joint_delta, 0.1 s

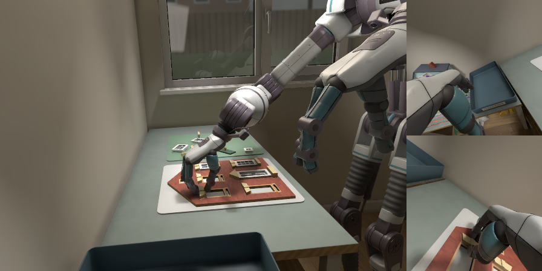R joints 51 16 -63 78 10 -73 67, 762 19 35, 3 -1 -100, 98 -17 3, 16, tips 22 38 153, 30 75 154, 6 74 155. L joints 32 58 -15 102 52 -73 19, 673 483 286, 0 0 -100, -100 0 0, 119, tips 21 13 152, 30 -130 154, 6 -130 154. Torso joints 570. Base. Camera 977 780 418, -28 -92 -26, -95 30 -5

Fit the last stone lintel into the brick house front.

R503502504508504491496507t500496500i500504500m500503500 B500500500
